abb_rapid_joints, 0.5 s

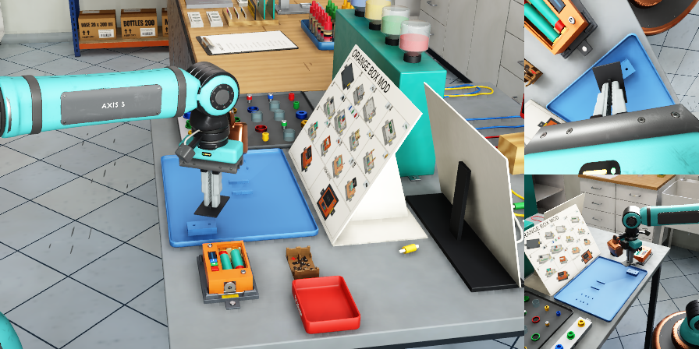R joints -26 -19 116 0 84 -42, 419 173 76, 0 0 -100, -92 39 1, 5. Camera 354 -1066 756, 11 89 -45, 99 -12 1
MoveAbsJ [-25.6,-19.2,115.6,0.3,83.7,-41.6], vmax, fine, tool0;
g_MoveTo 4.7;

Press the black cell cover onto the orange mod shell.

MoveAbsJ [-7.3,-20.8,116.7,0.0,84.0,-81.3], vmax, fine, tool0;
g_MoveTo 0.1;
